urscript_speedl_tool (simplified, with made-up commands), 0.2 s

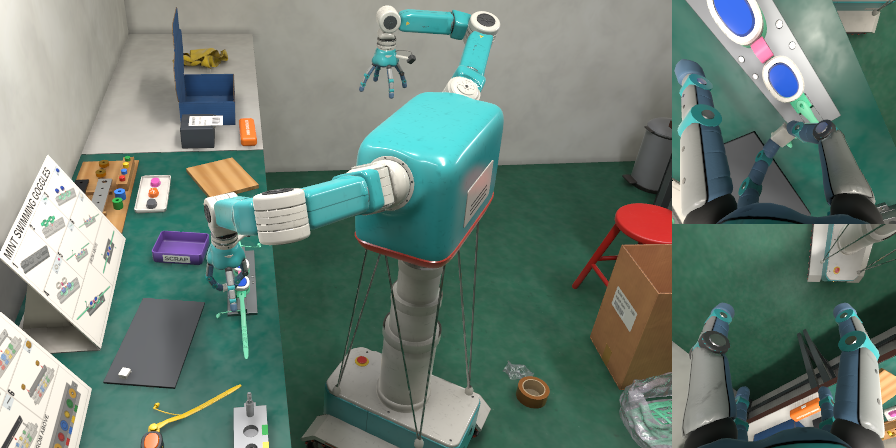R 183 788 1987, 1 100 -1, -96 1 -29, 126, tips 0 -73 123, 72 0 123, 0 72 123, -72 0 123. L -216 985 1205, -1 100 2, 96 0 28, 15, tips 0 13 122, 95 0 110, 0 -16 123, -96 0 108. Base. Camera 1043, 2 55 83, 100 -4 0

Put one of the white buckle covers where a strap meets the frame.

right: speedl(in_tool([0.000, 0.000, 0.000, 0.00, 0.00, 0.00]), a=5)
right: rq_move(0)
right: set_thumb([0.000, 0.000, 0.000])
right: set_index([0.000, 0.000, 0.000])
right: set_middle([0.000, 0.000, 0.000])
right: set_ring([0.000, 0.000, 0.000])
left: speedl(in_tool([0.016, 0.094, 0.006, 0.01, 0.01, 0.57]), a=5)
left: rq_move(254)
left: set_thumb([0.000, 0.000, 0.000])
left: set_index([0.000, 0.000, 0.000])
left: set_middle([0.000, 0.000, 0.000])
left: set_ring([0.000, 0.000, 0.000])
set_base([0.000, 0.000, 0.00])
